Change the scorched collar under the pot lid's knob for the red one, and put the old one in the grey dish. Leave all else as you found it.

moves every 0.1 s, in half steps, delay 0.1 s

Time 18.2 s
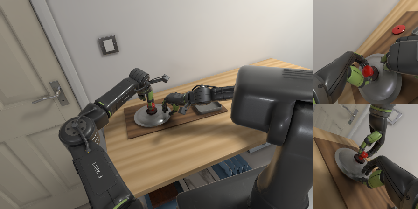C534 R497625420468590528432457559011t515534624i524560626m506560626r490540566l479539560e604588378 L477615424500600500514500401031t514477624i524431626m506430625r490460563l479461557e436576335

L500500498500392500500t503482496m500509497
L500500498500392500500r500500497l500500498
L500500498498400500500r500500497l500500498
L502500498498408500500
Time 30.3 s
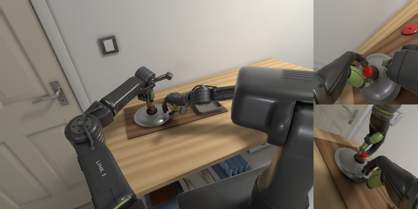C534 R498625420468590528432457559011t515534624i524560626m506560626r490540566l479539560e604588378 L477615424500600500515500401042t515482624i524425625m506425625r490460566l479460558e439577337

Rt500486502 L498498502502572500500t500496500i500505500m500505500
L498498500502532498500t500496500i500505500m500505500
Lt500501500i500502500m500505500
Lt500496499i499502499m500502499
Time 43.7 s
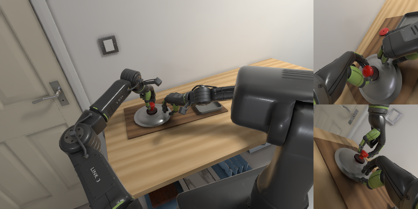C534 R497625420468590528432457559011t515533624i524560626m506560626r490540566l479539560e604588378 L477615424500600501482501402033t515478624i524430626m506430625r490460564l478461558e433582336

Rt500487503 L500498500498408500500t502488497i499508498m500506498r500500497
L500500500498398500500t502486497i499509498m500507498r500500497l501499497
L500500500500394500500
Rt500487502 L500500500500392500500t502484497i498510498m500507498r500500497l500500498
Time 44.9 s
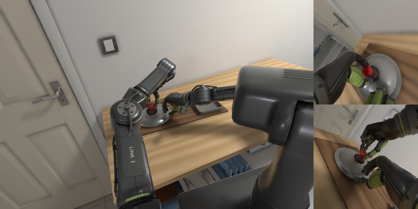C534 R498625420468590528432457559011t515534624i524560626m506560626r490540566l479539560e604588378 L477615425500600501594500466037t514480624i524428625m507428625r490460560l478460554e466575349

L499496496500602500500t500504500i500495500m500495500l501501503
L500496498500608500500r500500502l501502503
L500496498502610500500m500499500r500500502l501501503
L500498498502608500500t501494500i500505500m500505500r500500504l500500503
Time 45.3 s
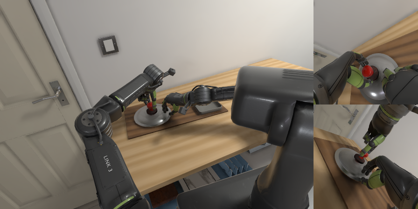C534 R497625420468590528432457559011t515534624i524560626m506560626r490540566l479539560e604588378 L477615424500600500534500406047t514484624i524422625m507422625r490460562l479462557e441576338

L498496500502602500500
L498496500502588498500i500505500m500505500
L500498500502552498500t500496500i500506500m500505500
L500498500t500497500i500505500m500505500
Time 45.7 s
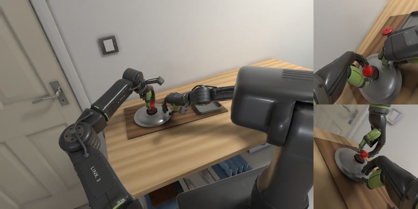C534 R497625420468590528432457559011t515533624i524560626m506560626r490540566l479539560e604588378 L477615424500600501474501403036t515479624i524428626m507428625r490460566l478461560e433583336

L500498500500502500500t500501500i499500500m500502500
Rt500487503 Lt500494499i499503499m500502499
Lt501487497i499506498m500505498r500500497l501500497
L500498498500492500500t501482496i499509498m499507497
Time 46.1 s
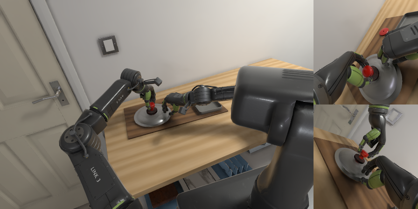C534 R497625420468590528432457559011t515534624i524560626m506560626r490540566l479539560e604588378 L477615424500600501473501404034t515478624i524429625m507429625r490460565l479461559e433583336

L500498498500456500500t501484496r500500497
Rt500487502 L500498500500422500500t501484496i499509498m500508497r500500497l501499497
L500500500500404500500r500500497
L500500500500396500500m500508498
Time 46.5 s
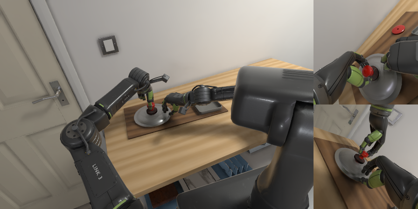C534 R497625420468590528432457559011t515534624i524560626m506560626r490540566l479539560e604588377 L477615424500600500513500401032t515477624i524430625m506430625r490460562l479461556e435579336

L500500500500392500500r500500497l500500498
L500500500500392500500
L500500498500398500500
L500500498500408500500t503483496r500499498l500499498
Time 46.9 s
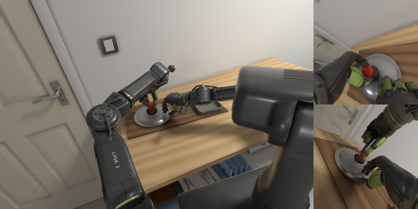C534 R498625420468590528432457559010t515534624i524560626m506560626r490540566l479539560e604588378 L477615424500600501581501441032t514477624i524430625m506430625r490460559l479460553e452574343

Rt499486502 L500500498498426500500t502490498i499505499m500504499r500499499l500500499
L500500498498458500500t500498500i500501500m500501500r500500501l500500501
L500500498500498500500t500502500i500498500m500498500r500501501
L498500498500544500500t500504500i500496500m500496500
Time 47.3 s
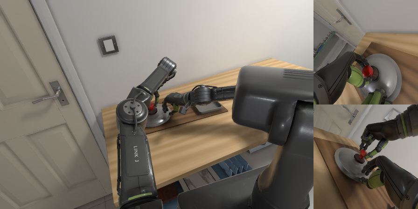C534 R498625420468590528432457559011t515534624i524560626m506560626r490540566l479539560e604588378 L477615424500600500598500481034t514478624i524430625m506430625r491460558l479460553e470576349

L498500498500576500500t500506500i500494500m500494500r500500501l500500501
L498498498502594498500t500506500i500494500m500494500r500500502l501501502
L500496498502606498500t501503500r500500505l501502503
L500496498500610500500t501500500i499499500m500499500r499499504
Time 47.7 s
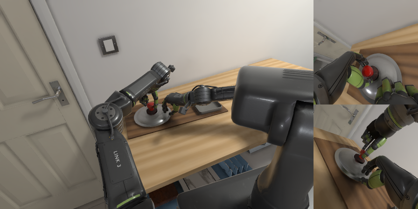C534 R497625420468590528432457559011t515534624i524560626m506560626r490540566l479539560e604588378 L477615424500600500563500422047t514485624i524423625m506423625r491461561l479461555e448574342

L502498500500610500500t501495500i499504500m500504500r499499505l500500504
L500496500502606498500t500494500m500505500
L500496500502600498500i500505500m500505500
L498496500502574500500t500496500i500505500m500505500r500500501
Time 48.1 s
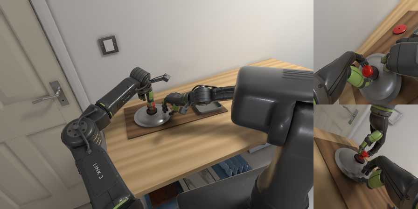C534 R497625420468590528432457559011t515534624i524560626m506560626r490540566l479539560e604588378 L477615424500600500498500400039t515480624i523426625m506426625r490460565l479461559e436579336

L498498500502534500500t500497500m500505500
Lt500497500i500499500m500502500
L502498500t500496499i500502499m500502499
Lt501489498i499506499m500504498r500500497l500499498
L502500500500480500500t501486497i499508499m500506498l501500497
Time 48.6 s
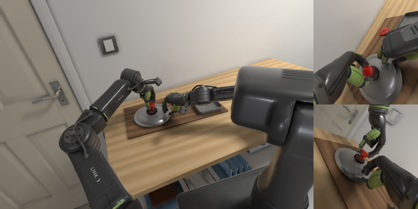C534 R497625420468590528432457559011t515534624i524560626m506560626r490540566l479539560e604588378 L477614424500600501474501404034t515478624i524428625m506429625r490460566l479461559e433583336

L502500500500442500500r500500497
Rt500487503 L502498498500412500500t502485497i499507499m500507498r500500497l501499498
L502500500500400500500t502484497i499508499m500508498r500500497l501499498
L500500500500394500500i499509498l500500498
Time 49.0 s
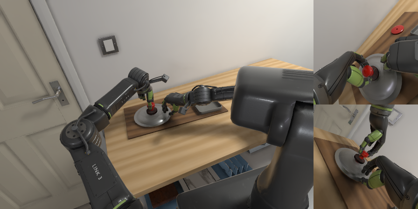C534 R497625420468590528432457559011t515534624i524560626m506560626r490540566l479539560e604588378 L477615424500600500512500401032t514477624i524429625m506430625r490460562l479461556e436578336

L500500500500392500500t503484496r500500497l500500498
L500500500498394500500i499508498l500500498
Rt500486502 L500500500498402500500
L500502500498410500500t503484497i499506499r500500498l500500498
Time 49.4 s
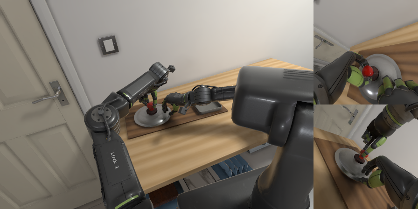C534 R498624420468590528432457559011t515534625i524560626m506560626r490540566l479539560e604588378 L477615424500600501585500447032t514477624i524430625m507430625r490460559l479460553e459574346

L500502498500436500500t502493499i500503499m500503499r500500499l500500499
L500502498500470500500t501500500i500499500m500499500r500500501l500500501
L500502498498516500500t500503500i500497500m500497500
L500500498498560500500t500505500i500496500m500496500
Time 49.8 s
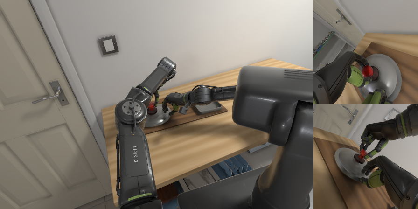C534 R498625420468590528432457559010t515534624i524560626m506560626r490540566l479539560e604588378 L477615424500600501598500482033t513478624i524430625m507429625r490460558l478460552e470576349

Rt499485502 L498500498500586500500t501506500i500494500m500494500r500500502l500500502
L498498498500598498500t501504500m500495500r500499503
L500496498500606498500m500497500r500500504
L500496498502610500500r500500504l500500502
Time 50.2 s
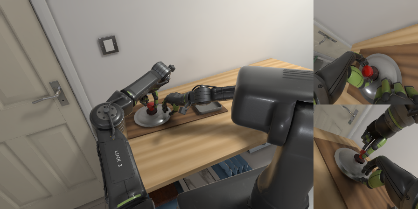C534 R497625420468590528432457559011t515534624i524560626m506560626r490540566l479539560e604588378 L477615424500600500565500424046t514484624i524423625m507423625r490460561l478460555e446574341

L500498498502608500500t501494500i500505500m500505500r500500504l501501504
L498496500500604500500l501501504
L498496500500594498500i500505500m500505500
L498498500502560498500t500496500i500505500m500505500
